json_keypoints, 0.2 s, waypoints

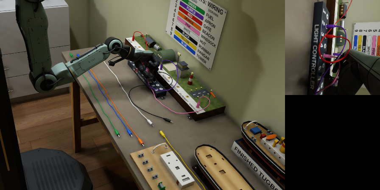R 610 -49 64, 42 -66 -62, 85 53 2, 10, tips 22 36 130, 23 77 131, 8 52 88, -13 49 76. Base. Camera -91 -1141 916, 41 69 -60, 89 -44 10
{"arm": {"points": [559.0, 30.3, 138.6, 597.2, -57.0, 64.1, 622.7, -41.3, 64.8], "thumb": [21.9, 35.7, 130.2], "index": [23.3, 77.1, 130.5], "middle": [8.4, 52.3, 88.1], "ring": [-13.3, 48.8, 76.4]}, "base": [0.0, 0.0, 0.000]}

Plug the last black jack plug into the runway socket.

{"arm": {"points": [557.0, 35.6, 171.5, 586.2, -49.1, 90.0, 615.4, -33.2, 90.7], "thumb": [21.8, 33.6, 128.7], "index": [22.6, 80.0, 130.6], "middle": [7.4, 52.2, 89.2], "ring": [-13.3, 48.5, 79.6]}, "base": [0.0, 0.0, -0.001]}
